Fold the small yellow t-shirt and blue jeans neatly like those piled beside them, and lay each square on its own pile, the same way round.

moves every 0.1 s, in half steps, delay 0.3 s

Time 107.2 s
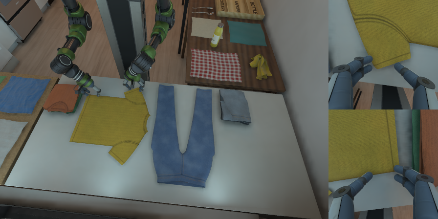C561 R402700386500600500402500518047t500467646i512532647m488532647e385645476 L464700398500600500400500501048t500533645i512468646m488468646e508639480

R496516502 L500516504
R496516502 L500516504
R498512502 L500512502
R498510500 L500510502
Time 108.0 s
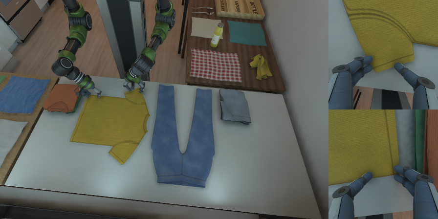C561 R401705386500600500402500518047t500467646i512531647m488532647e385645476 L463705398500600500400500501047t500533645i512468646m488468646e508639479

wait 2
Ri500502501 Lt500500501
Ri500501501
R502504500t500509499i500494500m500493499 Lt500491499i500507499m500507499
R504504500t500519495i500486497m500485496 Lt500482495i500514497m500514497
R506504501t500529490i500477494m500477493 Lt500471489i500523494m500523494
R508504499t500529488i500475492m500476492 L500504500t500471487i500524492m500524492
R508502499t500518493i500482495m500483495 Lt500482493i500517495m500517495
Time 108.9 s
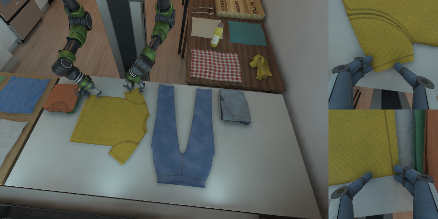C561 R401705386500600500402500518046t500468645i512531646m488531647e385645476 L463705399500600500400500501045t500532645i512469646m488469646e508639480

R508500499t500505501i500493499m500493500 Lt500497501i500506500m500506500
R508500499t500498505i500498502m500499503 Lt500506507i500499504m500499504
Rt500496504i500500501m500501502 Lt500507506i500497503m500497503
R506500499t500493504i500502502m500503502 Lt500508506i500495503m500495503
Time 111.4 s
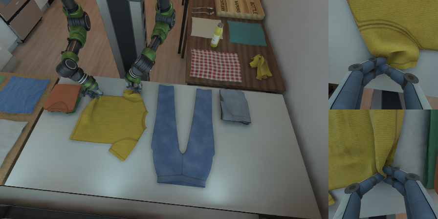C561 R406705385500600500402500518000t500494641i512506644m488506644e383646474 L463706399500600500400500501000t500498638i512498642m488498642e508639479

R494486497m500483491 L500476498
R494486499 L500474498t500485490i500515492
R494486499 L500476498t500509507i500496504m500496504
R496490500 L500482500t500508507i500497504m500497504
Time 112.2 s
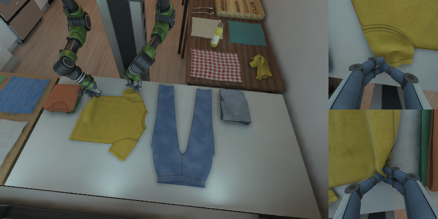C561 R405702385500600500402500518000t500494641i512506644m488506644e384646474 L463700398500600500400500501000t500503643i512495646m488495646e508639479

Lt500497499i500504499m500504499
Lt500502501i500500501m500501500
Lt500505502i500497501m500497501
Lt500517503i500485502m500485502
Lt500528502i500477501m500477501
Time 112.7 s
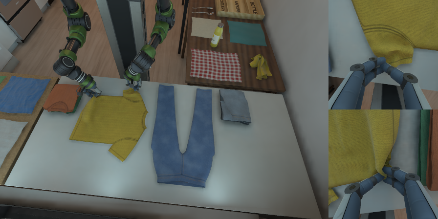C561 R405702385500600500402500518000t500494641i512506644m488506644e384646474 L463699398500600500400500501000t500502643i512496646m488497646e508639479

Lt500530500i500474500m500474500
Lt500522499i500477499m500477499
Lt500511499i500486499
Lt500504500
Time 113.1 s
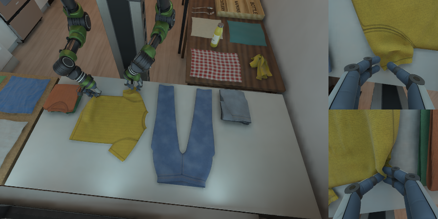C561 R405702385500600500402500518000t500494641i512506644m488506644e384646474 L463699398500600500400500501024t500522646i512481648m488482648e508639479

hold
L500498500m500499500
L498496502
hold
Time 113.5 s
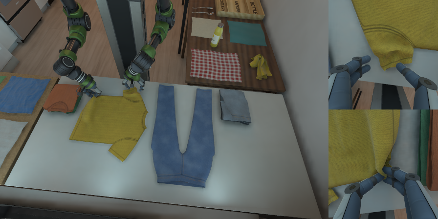C561 R405702385500600500402500518000t500494641i512506644m488506644e384646474 L463699398500600500400500501057t500538645i512464647m488463647e508639479

L498496502
L498496500
L498494500
hold
L498496502
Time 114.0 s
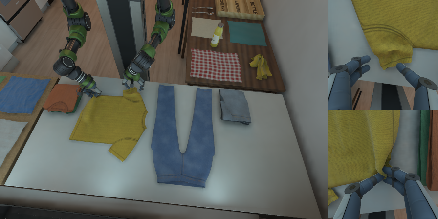C561 R405702385500600500402500518000t500494641i512506644m488506644e384646474 L463699398500600500400500501058t500538645i512463647m488463647e508639479

L498496502
hold
hold
hold
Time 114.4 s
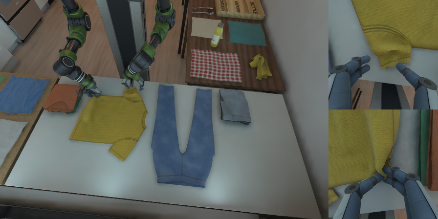C561 R405702385500600500402500518000t500494641i512506644m488506644e384646474 L463698398500600500400500501058t500538645i512463647m488463647e508639479

L496502500500498500500t500504500i500496500m500496500
L490504497500496500500
L484508497500494498500
L478510494500492498500
L474512494500492498500
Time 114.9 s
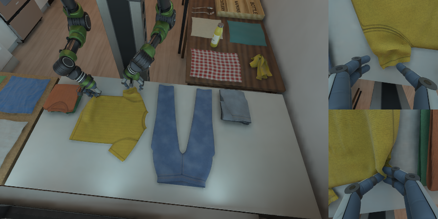C561 R405702385500600500402500518000t500494641i512506644m488506644e384646474 L463698398500600500400500501058t500538645i512463647m488463647e509639479

L472512493498490498500
L476508494
L482506496498494500500
L490506499500496500500
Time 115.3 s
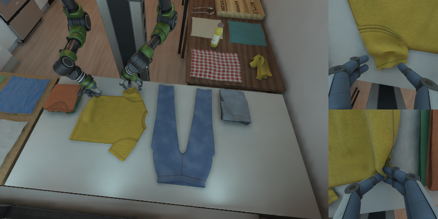C561 R405702385500600500402500518000t500494641i512506644m488506644e384646474 L459699397501600500400501497065t500542645i512460647m488459647e511640476

L496508502
L498512502
L500516500
L500518500
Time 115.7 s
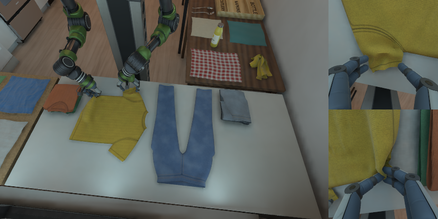C561 R405702385500600500402500518000t500494641i512506644m488506644e384646474 L456701396502600500400502493065t500542645i512460647m488459647e513640474

L500518500
L500516500
L500512500
hold
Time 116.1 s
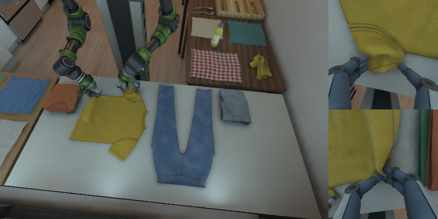C561 R405702385500600500402500518000t500494641i512506644m488506644e384646474 L456703396502600500400502492065t500542645i512460647m488459647e513640473

hold
hold
Lt500497500i500502500m500502500
Lt500490499i500507499m500507499
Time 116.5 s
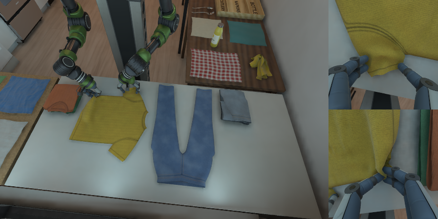C561 R405702385500600500402500518000t500494641i512506644m488506644e384646474 L456705396502600500400502492065t500541645i512459647m488459647e513640473

Lt500484498i500512499m500512499
Lt500484498i500512499m500512499
Lt500486498i500512499m500511499
Lt500493499m500508499
Lt500497500i500506500m500505500
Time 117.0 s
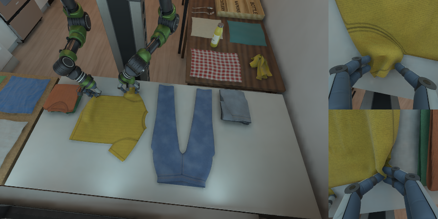C561 R405702385500600500402500518000t500494641i512506644m488506644e384646474 L456705396501600500400501492052t500534644i512464646m488465646e513640473

Lt500500501
Lt500503502i500499501m500499501
Lt500508502i500494501m500494501
Lt500512502i500491501m500491501
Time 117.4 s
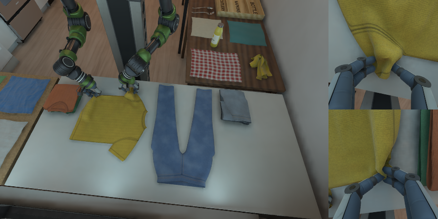C561 R405702385500600500402500518000t500494641i512506644m488506644e384646474 L456705396502600500400502492029t500522643i512476645m488476645e513640473

Lt500512502i500491502
Lt500511501i500492501
Lt500509501
Lt500508500i500495500
Lt500503500i500498500
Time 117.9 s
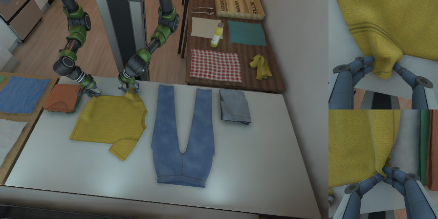C561 R405702385500600500402500518000t500494641i512506644m488506644e384646474 L456705396502600500400502492043t500530645i512469646m488469646e513640473

Lt500492499i500506499m500506499
Lt500480496i500515497m500513497
Lt500470492i500523495m500521495
Lt500473490i500522494m500521494
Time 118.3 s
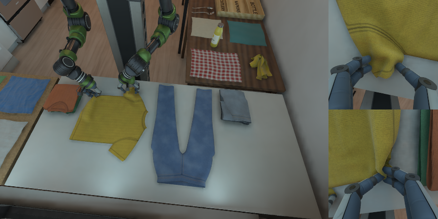C561 R405702385500600500402500518000t500494641i512506644m488506644e384646474 L456705396502600500400502492053t500537645i512465646m488467646e513640473

Lt500485495i500515497m500514497
Lt500496500i500506500m500506500
Lt500505504i500498502m500498502
Lt500514507i500491504m500489504
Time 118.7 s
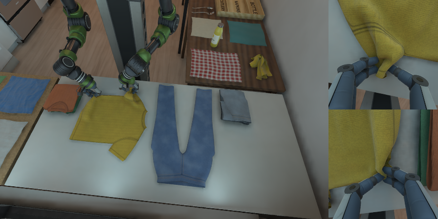C561 R405702385500600500402500518000t500494641i512506644m488506644e384646474 L456706396502600500400502492008t500510638i512485642m488485642e513641473

Lt500519507i500486504m500484504
Lt500516505i500487503
Lt500513503i500488502
Lt500510502i500491502
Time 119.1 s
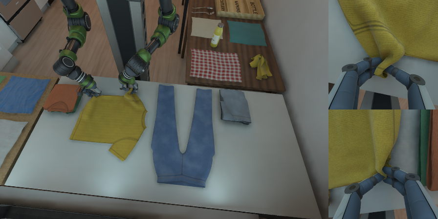C561 R405702385500600500402500518000t500494641i512506644m488506644e384646474 L456706396502600500400502492006t500511641i512487643m488488643e513640473

Lt500508502
Lt500502501i500500501m500501501
Lt500493498i500505499m500505499
Lt500483495i500513497m500512497
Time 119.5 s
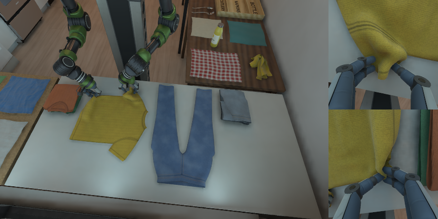C561 R405702385500600500402500518000t500494641i512506644m488506644e384646474 L456705396502600500400502492034t500526645i512474646m488475646e513640473

Lt500477491i500518494m500517494
Lt500484494i500514496m500512496
Lt500495499i500506499m500505499
Lt500502503i500500502m500500502
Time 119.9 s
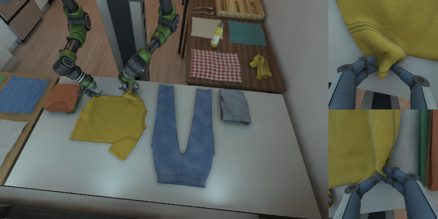C561 R405702385500600500402500518000t500494641i512506644m488506644e384646474 L456705396502600500400502492019t500517643i512480645m488482645e513640473

Lt500505504i500498502m500497503
Lt500509505i500494503m500493503
Lt500512504i500491503m500491503
Lt500511503i500491502m500491502
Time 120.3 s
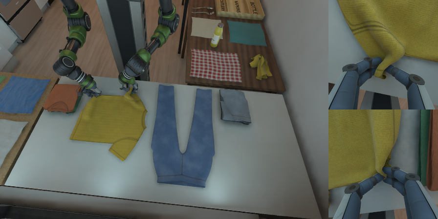C561 R405702385500600500402500518000t500494641i512506644m488506644e384646474 L456706396502600500400502492003t500509641i512488644m488489643e513641473

Lt500510502i500492502m500493502
Lt500508502i500493502m500494501
hold
Lt500505501
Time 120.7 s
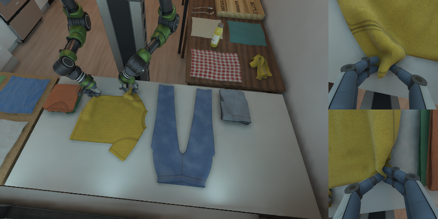C561 R405702385500600500402500518000t500494641i512506644m488506644e384646474 L456705396502600500400502492020t500519645i512482646m488481646e513640473

Lt500504501i500496501
hold
Lt500498500i500501500m500502500
Lt500493498i500506498m500505498
Lt500489497i500509498m500509498
Lt500490497i500508498m500508498
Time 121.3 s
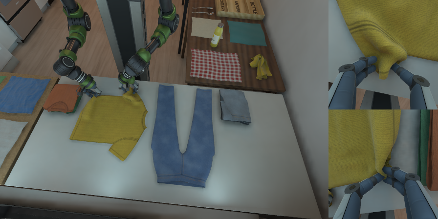C561 R405702385500600500402500518000t500494641i512506644m488506644e384646474 L456705396502600499400502492029t500524645i512478647m488477647e513640473

Lt500495499m500505499
Lt500499500i500502500m500502500
Lt500502501i500500501m500500501
Lm500499501
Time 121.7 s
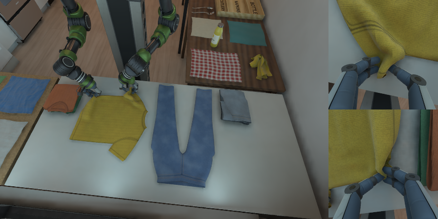C561 R405702385500600500402500518000t500494641i512506644m488506644e384646474 L456705396502600500400502492011t500514643i512486645m488485645e513640473

Lt500502502i500499501
Lt500503502i500498501m500498501
L500502502
Lt500497500i500503500m500503500
Lt500492497i500507498m500508498
Lt500488494i500510496m500511496
Lt500489495i500510497m500510497
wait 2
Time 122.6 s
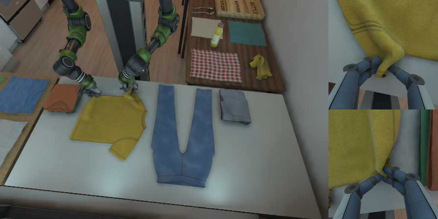C561 R405702385500600500402500518000t500494641i512506644m488506644e384646474 L456705396502600500400502492007t500512644i512488645m488487645e513640473

Lm500506498
Lt500493498i500508498m500506498
Li500508497
Lt500492497
Lt500491497i500509497
Lm500507497
R500496500502500500500 L500494498502500500500
R500492498504502500500 L500484496504500500500t500491496i500510496m500508497
R500488496506502501500 L501474494506498501500
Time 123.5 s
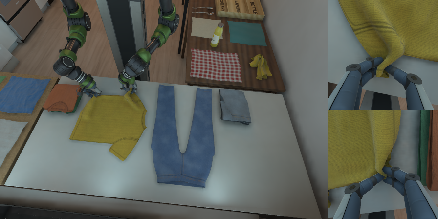C561 R405702385500600500402500518000t500494641i512506644m488506644e384646474 L456705396502600500400502492000t500507642i512491645m488493645e513640473

R498486496506504501500 L499466490506498499500
R499484494508504501500 L499462486508498499500
R499484492508504501500 L498460482508498499500
R499482490510504499500 L498458478510498499500
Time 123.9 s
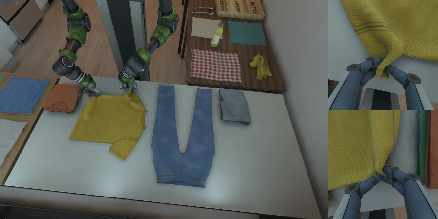C561 R405701385500600503402499519000t500494641i512506644m488506644e384646473 L456703396502600502400502492000t500507643i512491645m488493645e512641473

R499484488510504499500 L498456474510496499500
R499482486510504499500 L499456468510496497500
R500482484510506501500 L500456462510496497500
R500482482512506501500 L498458456512498497500
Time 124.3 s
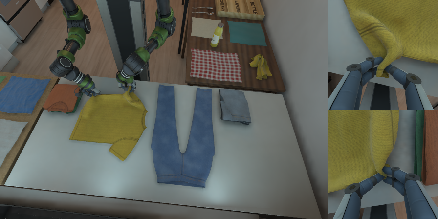C561 R405698383500600508402498522000t500494641i512506644m488506644e384647470 L456696392502600507400503491000t500507643i512492645m488493645e509643469

R500484478512506501500 L499460450512498499500
R498488476512506501500 L497466445512496499500
R498490474512506501500 L497470442512496499500
R498492474512506499500 L498476440512496497500
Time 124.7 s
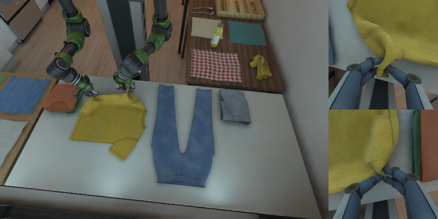C561 R404695381500599514403497524000t500494641i512506644m488506644e384648464 L455689386504599514401505489000t500507643i512492645m488493645e503646461

R498492474512506499500 L498480438512496497500
R498496474512506499500 L498486436512496497500
R499498472514506501500 L498492436512496499500
R499502472512504501500 L498500436512496499500
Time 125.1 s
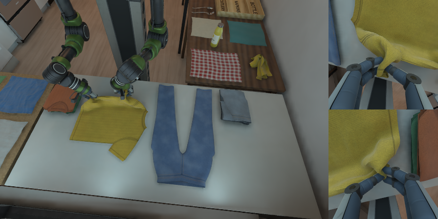C561 R404694376501598521404495527000t500494641i512506644m488506644e385649456 L455684376504598521401507487000t500507643i512492645m488493645e498648448

R498504474512504501500 L498508438512496499500
R498506476512506501500 L498516440512496499500
R500508478512506501500 L497520443510496499500
R500512480512506501500 L499526450510498499500
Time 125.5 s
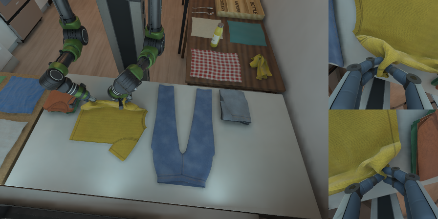C561 R404694371501596529405492530000t500494641i512506644m488506644e385649448 L454683365504596528401509485000t500507643i512492645m488493645e493648434

R500514480512506499500 L498530456510498499500
R498514484510506499500 L500534462510498499500
R497514486510504499500 L499534466510496499500
R499516488508504501500 L499536470508496499500
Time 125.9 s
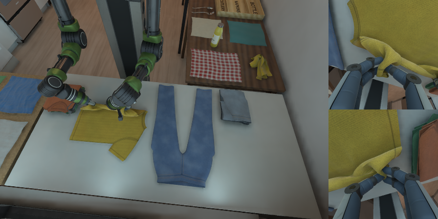C561 R404695368502593535406490533000t500494641i512506644m488506644e385648440 L454687355504593535402511484000t500507643i512492645m488493645e490647422

R499516490508504501500 L498536476508496499500
R501516492508504501500 L500536482508498499500
R501514494508504501500 L499534486506498499500
R500512496508504501500 L501532490506498499500
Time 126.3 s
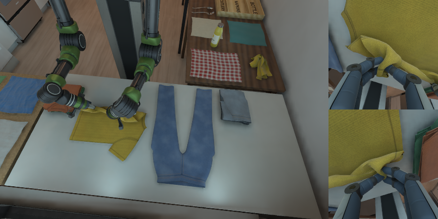C561 R403698365503591540407488534000t500494641i512506644m488506643e385647435 L454692350504591541402512483000t500507643i512492645m488493645e489645414

R500512498506504501500 L501528492506498499500
R498508498504502500500 L500520496
hold
R500500502
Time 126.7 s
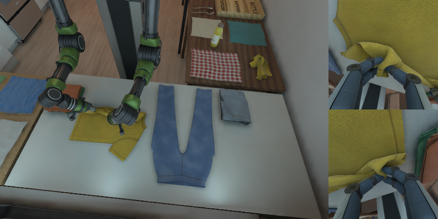C561 R404701364504589545408486536000t500494641i512506644m488506643e385647432 L454699347505589546403514482000t500507643i512492645m488493645e488643409

hold
hold
hold
hold
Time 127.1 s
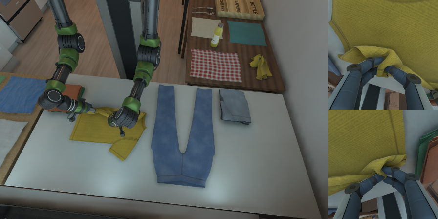C561 R403701363504588547408485536000t500494641i512506644m488506643e385646430 L454701346505588547403515482000t500507643i512492645m488493645e487643408

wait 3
R500494504498500500500 L500490504498500500500
R499490506496498500500 L501480506496502502500
R501486508494498499500 L501470510494502501500
R501484510492496499500 L502464516492502501500
R501482512492496499500 L502460520492502501500
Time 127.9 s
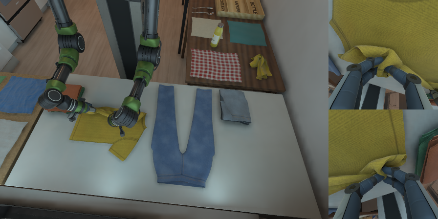C561 R403701364504589546408486536000t500494641i512506644m488506643e385646431 L453700346505589546403514482000t500507643i512492645m488493645e487643408

R501482514490496499500 L502460526490504501500
R502482516490496501500 L501460530490504501500
R502482518488494501500 L503460536490504501500
R504484522488494501500 L504460545490504503500
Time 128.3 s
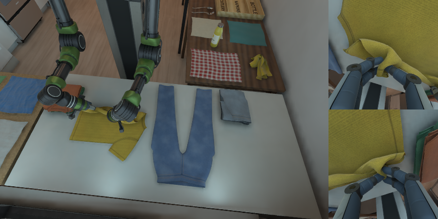C561 R404699365504591542407487535000t500494641i512506644m488506643e385647434 L454694349504591542402513483000t500507643i512492645m488493645e488644412

R504484526488494499500 L505462551490504503500
R503486530488494499500 L505468559488504503500
R503488532488494499500 L506472563488504503500
R505492535488494499500 L506478569488504503500
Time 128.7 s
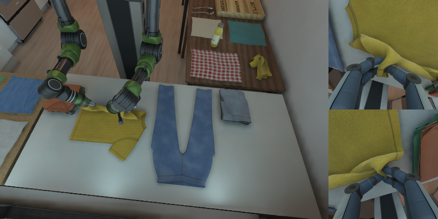C561 R404696368502593536406490533000t500494641i512506644m488506643e385648439 L454688355504593536402511485000t500507643i512492645m488493645e490646419

R505496537488494501500 L505484573488506501500
R505498537486494501500 L505494577488506501500
R504502539486494501500 L507500577488506503500
R502506538486494499500 L507510577488504503500
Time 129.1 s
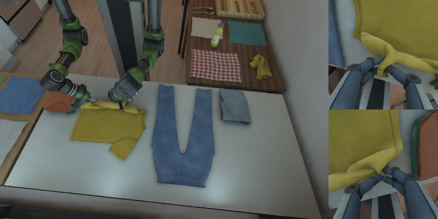C561 R405694373502596529405492530000t500494641i512506644m488506643e385649447 L455684365503596529401508486000t500507643i512492645m488493645e492648431

R502510538486494499500 L507516575488504503500
R502512538486494499500 L507522573488504503500
R505514535486494501500 L506528569488504503500
R505518533488494501500 L506534565488504503500
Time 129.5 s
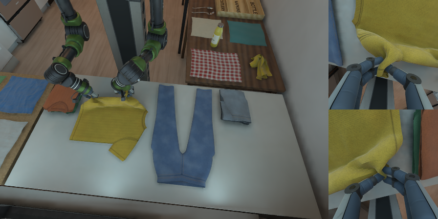C561 R405695379501598521404495527000t500494641i512506644m488506644e385649456 L456684378503598521401506489000t500507643i512492645m488493645e497648446

R503520530488494501500 L505538559488504503500
R502520526488494499500 L505542553488504503500
R502520524488494499500 L504544547488504501500
R502520520488494499500 L504544539488504501500
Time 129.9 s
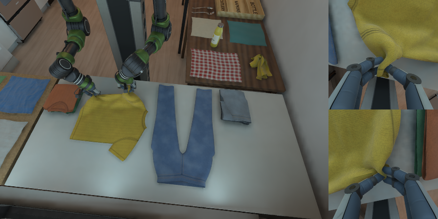C561 R406697384500599514403497524000t500494641i512506644m488506644e384648466 L457689389502599514400503491000t500507643i512492645m488493645e502646461

R502520518490496499500 L503544532490504501500
R501518512490496499500 L502542524490504503500
R501518510490496499500 L500540520492504503500
R501518506492496501500 L501536514492502503500
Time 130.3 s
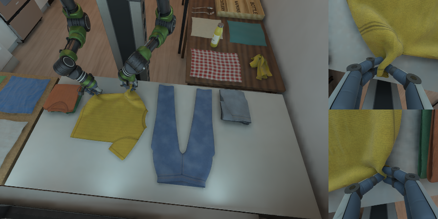C561 R406701388500600507402499521000t500494641i512506644m488506644e383646473 L458696396502600507400502493000t500507643i512492645m488493645e508642471

R499516506494496501500t500520488i500483491 L503532512492502501500
R495510506496498500500t500514493i500488495m500489495 L501520506t500495498i500506497m500504498
R494506503t500499501i500501500m500502500 L500512504t500503501i500499500m500497500
R492502503t500488504i500510502m500511502 Lt500511503i500491501m500490502
